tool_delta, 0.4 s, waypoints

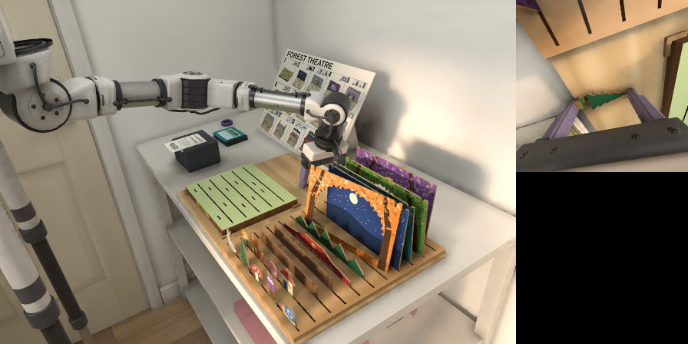R 112 571 917, -17 97 18, -90 -8 -44, 84. Base. Camera 591, -5 50 86, 100 9 0

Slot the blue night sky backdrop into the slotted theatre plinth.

R502500499500500500498 B500500500
